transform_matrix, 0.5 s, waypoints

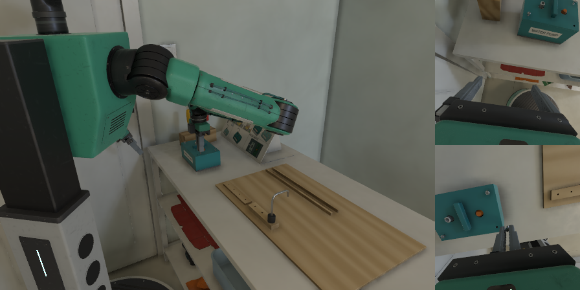R 426 -268 117, -1 0 -100, -78 -62 1, 8. L 450 35 96, 33 -41 -85, -78 -63 0, 110. Base. Camera -644 -571 610, 90 19 -40, 20 -98 -3
right matrix: 0.622 -0.783 -0.012 0.426 -0.783 -0.622 0.000 -0.268 -0.008 0.010 -1.000 0.117; gripper: 0.008
left matrix: 0.530 -0.781 0.331 0.450 -0.666 -0.625 -0.407 0.035 0.524 -0.004 -0.852 0.096; gripper: 0.110
base: 0.000 0.000 0.000

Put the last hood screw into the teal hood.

right matrix: 0.622 -0.783 -0.008 0.446 -0.783 -0.622 0.002 -0.245 -0.006 0.006 -1.000 0.112; gripper: 0.000
left matrix: 0.530 -0.781 0.331 0.450 -0.666 -0.625 -0.408 0.035 0.525 -0.004 -0.851 0.096
